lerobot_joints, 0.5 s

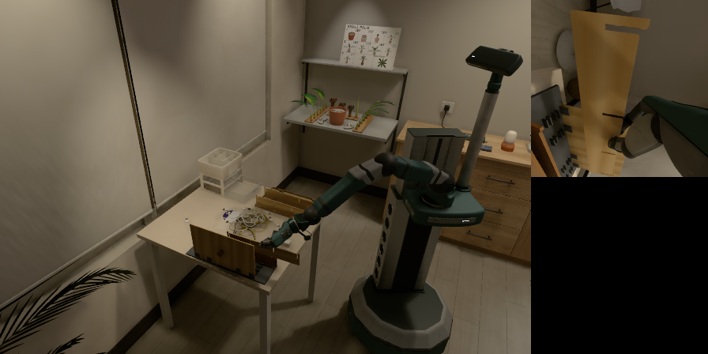R joints 71 60 67 -16 -63, 302 -789 165, -30 -78 -54, 90 -43 11, 0, tips 15 39 124, 18 52 126, 7 44 63. Torso joints 583. Base. Camera 1440 -755 1151, -86 -1 -51, -2 100 0
{"j1.pos": 71.3, "j2.pos": 60.1, "j3.pos": 67.1, "j4.pos": -15.6, "j5.pos": -63.3, "grip.pos": 0, "thumb_x.pos": 15.1, "thumb_y.pos": 38.8, "thumb_z.pos": 124.0, "index_x.pos": 17.7, "index_y.pos": 52.0, "index_z.pos": 125.6, "middle_x.pos": 6.7, "middle_y.pos": 44.5, "middle_z.pos": 63.3, "t1.pos": 582.9, "forward.pos": 0.0, "left.pos": 0.0, "turn_left.pos": 0.0}

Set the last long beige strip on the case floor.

{"j1.pos": 71.6, "j2.pos": 58.9, "j3.pos": 67.8, "j4.pos": -15.0, "j5.pos": -63.4, "grip.pos": 0, "thumb_x.pos": 16.8, "thumb_y.pos": 51.7, "thumb_z.pos": 119.9, "index_x.pos": 19.1, "index_y.pos": 39.3, "index_z.pos": 120.3, "middle_x.pos": 6.7, "middle_y.pos": 44.6, "middle_z.pos": 62.8, "t1.pos": 582.9, "forward.pos": 0.0, "left.pos": 0.0, "turn_left.pos": 0.0}
